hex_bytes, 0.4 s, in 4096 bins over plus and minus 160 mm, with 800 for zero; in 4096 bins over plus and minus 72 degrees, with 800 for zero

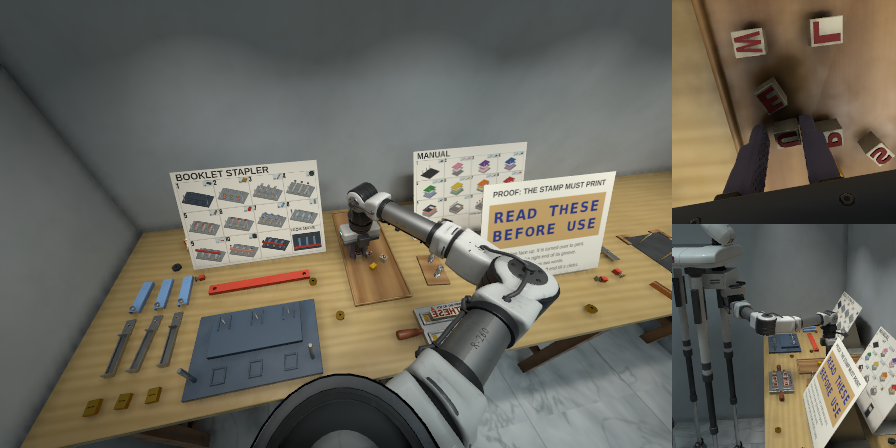R 70 594 490, 0 100 0, 96 0 27, 28. Base. Camera 1420, 0 69 73, 100 0 0

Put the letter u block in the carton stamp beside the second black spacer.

8007FF8007FA7FF7FFFFF800800800
